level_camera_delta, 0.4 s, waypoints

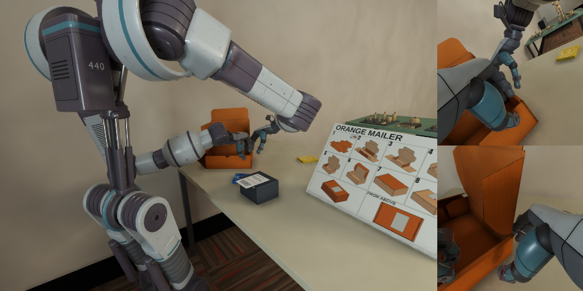R 176 417 1239, -44 88 -17, -37 -1 93, 69, tips 21 14 153, 30 104 155, 6 103 154. L 111 395 1115, 25 91 34, -52 42 -74, 38, tips 21 -28 154, 30 -87 154, 6 -87 154. Base. Camera 481, -3 29 96, 100 9 0

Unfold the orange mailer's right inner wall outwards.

R499501493501500499499t500500500i501496500m500501500 L500503500500500500499t500499500i500501500 B500500500
